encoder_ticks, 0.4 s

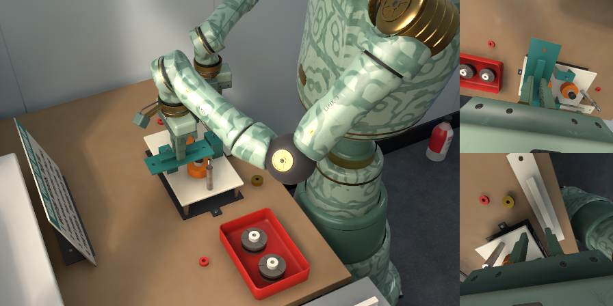R joints 31 33 -63 105 74 -108 -2, 343 -151 97, 0 1 -100, -99 -11 -1, 35. L joints 39 14 -49 92 87 -135 119, 432 91 181, 1 1 -100, 32 -95 0, 13. Torso joints 467. Base. Camera 440 1019 1059, -9 -72 -69, -99 13 0
2400,2423,1333,3239,2895,823,2021,35,2496,2209,1491,3095,3034,517,3401,13,467,0,0,2048

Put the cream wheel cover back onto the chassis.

2349,2501,1329,3207,2819,974,1756,35,2487,2073,1423,3014,2938,559,3446,0,467,0,0,2048
